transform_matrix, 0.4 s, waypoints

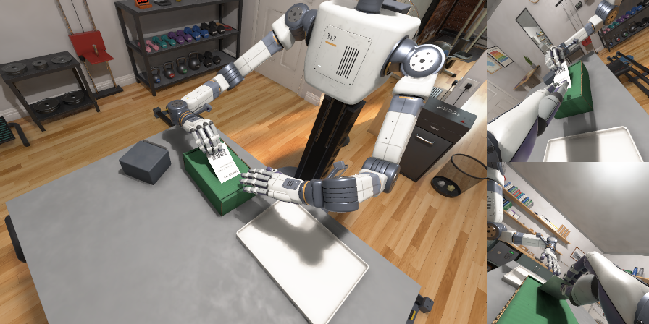R 593 -87 136, 8 85 -53, 5 52 85, 0, tips 15 40 123, 21 51 125, 4 52 124, -12 48 121, -27 50 109. L 567 139 92, 0 -23 -97, -24 94 -23, 30, tips 55 -104 75, 27 -143 97, 4 -153 102, -17 -145 97, -40 -123 85. Base. Camera 930 329 655, -51 -45 -73, -72 69 8
right matrix: -0.996 0.052 0.077 0.593 0.093 0.525 0.846 -0.087 0.004 0.850 -0.528 0.136; gripper: 0.000; thumb: 0.015 0.040 0.123; index: 0.021 0.051 0.125; middle: 0.004 0.052 0.124; ring: -0.012 0.048 0.121; little: -0.027 0.050 0.109
left matrix: -0.971 -0.241 0.004 0.567 -0.235 0.944 -0.233 0.139 0.052 -0.227 -0.973 0.092; gripper: 0.030; thumb: 0.055 -0.104 0.075; index: 0.027 -0.143 0.097; middle: 0.004 -0.153 0.102; ring: -0.017 -0.145 0.097; little: -0.040 -0.123 0.085
base: 0.000 0.000 0.000

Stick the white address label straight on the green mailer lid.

right matrix: -0.994 0.059 0.089 0.593 0.107 0.526 0.844 -0.097 0.003 0.849 -0.529 0.114; thumb: 0.016 0.047 0.121; index: 0.020 0.045 0.123; middle: 0.004 0.049 0.123; ring: -0.012 0.047 0.121; little: -0.027 0.051 0.109
left matrix: -0.969 -0.246 -0.002 0.568 -0.239 0.944 -0.229 0.140 0.058 -0.221 -0.973 0.093; thumb: 0.056 -0.104 0.074; index: 0.027 -0.144 0.097
